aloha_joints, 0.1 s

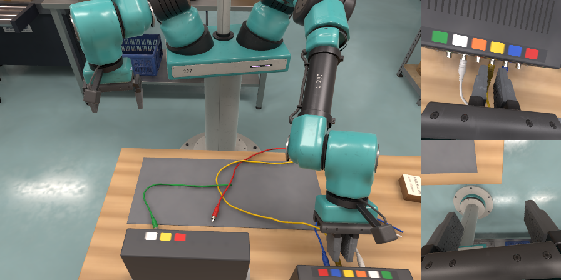R joints 1 25 111 -28 47 18, 563 -348 978, 0 0 -100, 0 -100 0, 94. L joints -12 73 49 -36 34 23, 931 73 870, 53 -8 -84, -16 -99 -1, 14. Camera 1145 -199 1425, -69 8 -72, 12 99 0
[-0.218, 1.270, 0.849, -0.624, 0.590, 0.407, 0.14, 0.025, 0.432, 1.933, -0.483, 0.828, 0.314, 1.00]

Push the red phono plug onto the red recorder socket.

[-0.246, 1.188, 1.009, -0.698, 0.538, 0.505, 0.46, 0.025, 0.432, 1.933, -0.483, 0.828, 0.314, 1.00]
